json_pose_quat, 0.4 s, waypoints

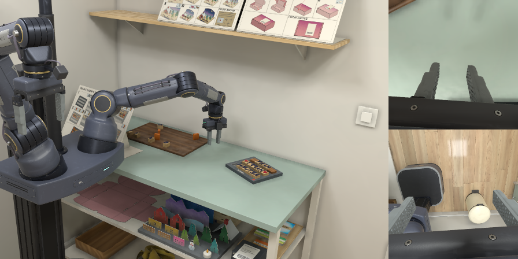R 388 -402 501, 0 0 -100, 0 -100 0, 110. L 339 658 79, 1 0 -100, 51 86 0, 38. Base. Camera 1219 -1094 892, -46 81 -36, 86 51 5
{"right": {"position": [0.388, -0.402, 0.501], "rotation": [0.000, -1.000, 0.000, 0.001], "gripper": 0.110}, "left": {"position": [0.339, 0.658, 0.079], "rotation": [0.002, 0.266, 0.964, 0.001], "gripper": 0.038}, "base": [0.000, 0.000, 0.000]}

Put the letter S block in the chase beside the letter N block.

{"right": {"position": [0.388, -0.401, 0.501], "rotation": [0.001, -1.000, 0.000, 0.000]}, "left": {"position": [0.217, 0.701, 0.078], "rotation": [0.000, 0.270, 0.963, 0.001]}, "base": [-0.001, 0.000, 0.000]}
